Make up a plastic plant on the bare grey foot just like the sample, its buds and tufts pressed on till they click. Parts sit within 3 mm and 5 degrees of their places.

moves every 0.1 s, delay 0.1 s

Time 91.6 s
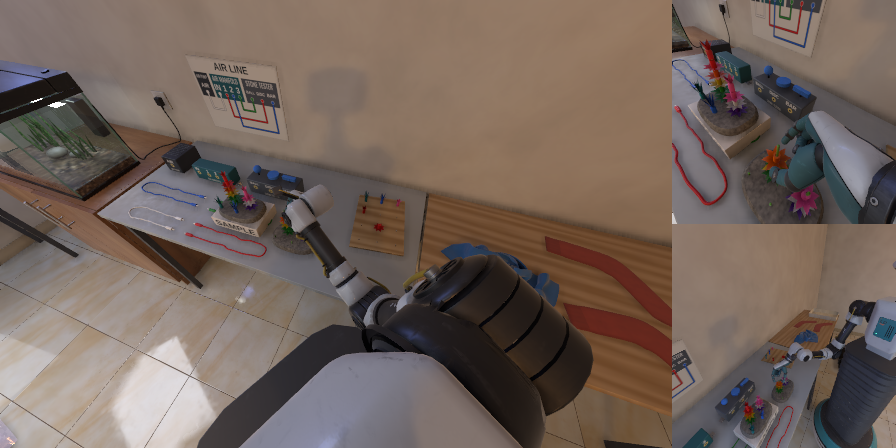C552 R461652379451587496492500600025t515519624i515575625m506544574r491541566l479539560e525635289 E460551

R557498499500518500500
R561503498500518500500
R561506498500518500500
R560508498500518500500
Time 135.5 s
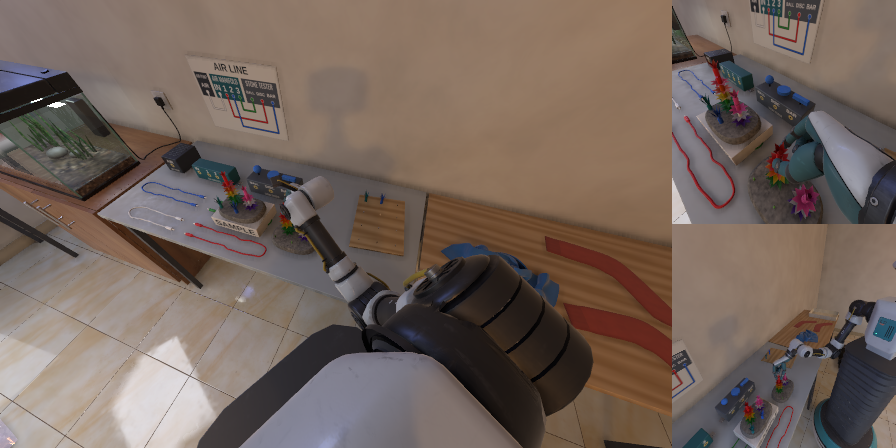C552 R458644379447585496492500600003t515533625i516559626m507544574r490540566l478539559e523634291 E460551

Rt501505498i501493498
Rm500500497r500500497l501500497
R500497499t500505499m500500497r500500497l500500498
R500496499m500500497l500500498
Rm500500497r500501498l500501498
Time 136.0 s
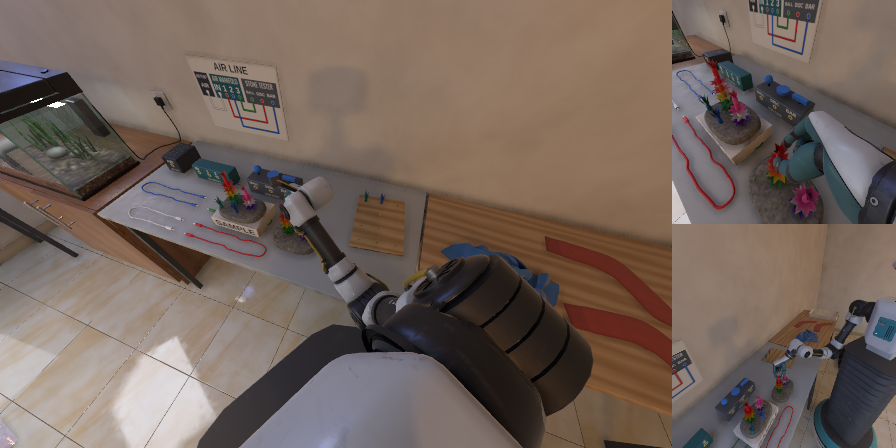C552 R458645379447585496493500600001t515534624i516558626m507544570r490540562l479539556e523634291 E460551

R499495498
R500494498
hold
R500495499
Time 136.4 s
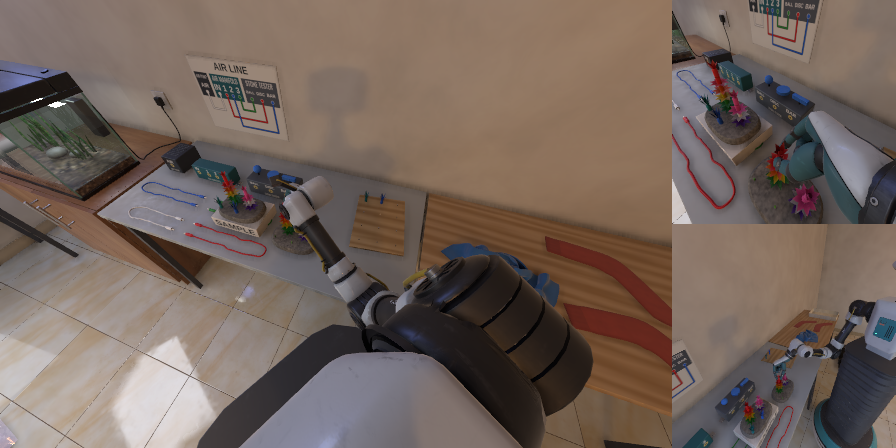C552 R458644379448585496493500600001t514535624i516558626m507544567r490541560l479540554e523634291 E460551

hold
hold
hold
R500497499500499500500t501503499i500497499
R500497499500498500500t500501500i500501500
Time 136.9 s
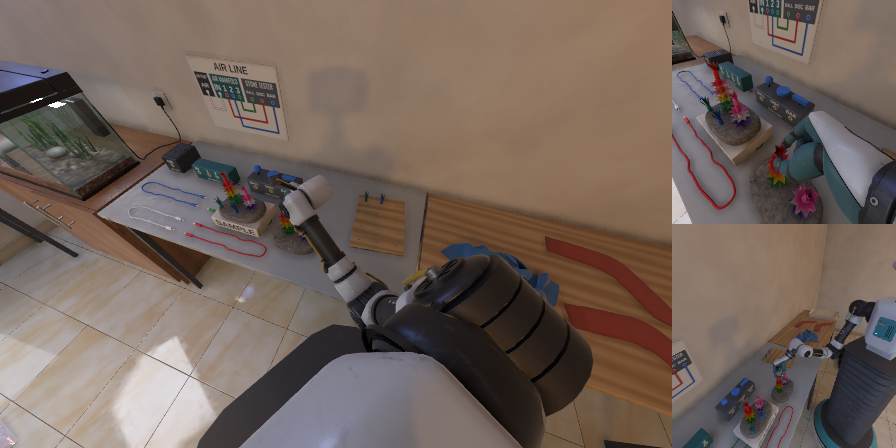C552 R458643379447585496493500600001t514534624i516558626m507544567r490541560l479541554e523634291 E460551

Rt500498500i500502500
Rt500496500i500504500
R500499498t500490500i499510500m500500502r500500501l500500501
Rt501493500r500499503l500500502
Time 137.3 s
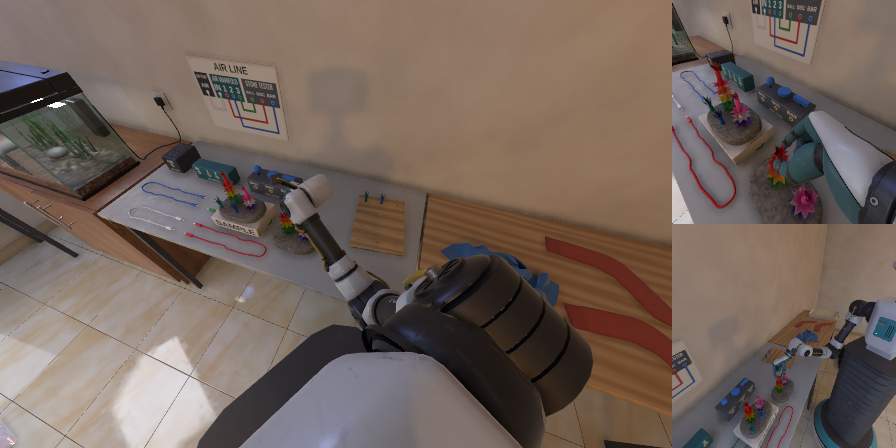C552 R458643379447585495491500600006t514531624i516560626m507544567r490541560l479541554e523634292 E460551

Rm500500502l500500503
Rm500500502r500499503l500500502
R500498499t501496500i500504500m500500502r500500502l500500502
R503494499t500493500i500507500m500500502r500500502
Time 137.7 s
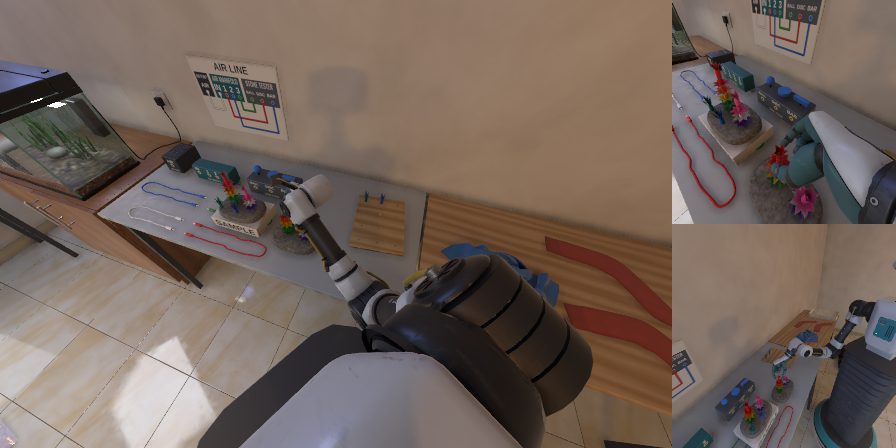C552 R458643379447585495491500600016t515525624i515569626m507544570r490540564l478540557e523634292 E460551

R508489500m499500502r500500502
R521488504501504500500t500496500m499500502l500499501
R534491508501508500500m500500503l501499501
R546498513500511500500m500500502l501499501
